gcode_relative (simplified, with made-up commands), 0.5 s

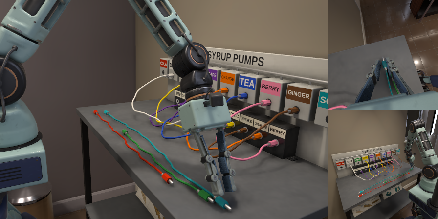R 420 -319 912, 1 -49 -87, -100 -2 0, 21. Base. Camera 49 -726 1221, 47 84 -27, 88 -48 2

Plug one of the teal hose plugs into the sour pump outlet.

G91 G1 X3.0 Y-0.8 Z-18.2
